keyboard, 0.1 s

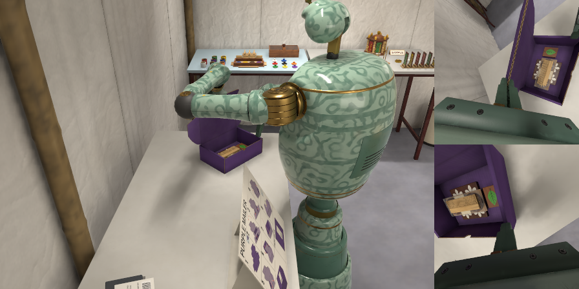R 176 886 1570, -20 96 -19, 70 27 66, 0. L -44 683 1524, -16 82 55, 58 53 -62, 2. Base. Camera 982, -2 51 86, 100 3 0

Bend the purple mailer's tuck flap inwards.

L> d3 f6 s2 i5 j4 x1
